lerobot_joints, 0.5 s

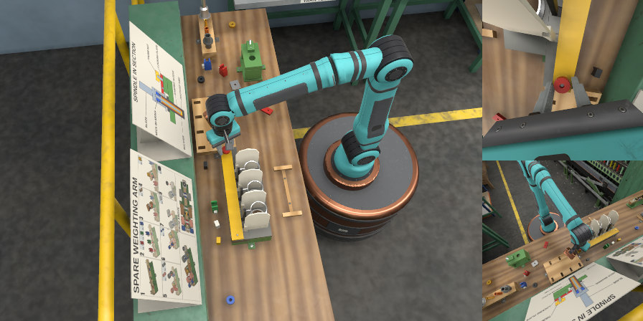R joints 19 2 103 6 76 71, 639 -176 905, 0 11 -99, 100 -3 0, 35. Camera 975 458 2227, -24 -38 -89, -85 53 0
{"j1.pos": 19.1, "j2.pos": 2.2, "j3.pos": 103.2, "j4.pos": 6.0, "j5.pos": 76.4, "j6.pos": 71.3, "grip.pos": 32}

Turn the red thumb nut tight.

{"j1.pos": 17.1, "j2.pos": 3.9, "j3.pos": 101.3, "j4.pos": 0.9, "j5.pos": 80.7, "j6.pos": 6.5, "grip.pos": 32}
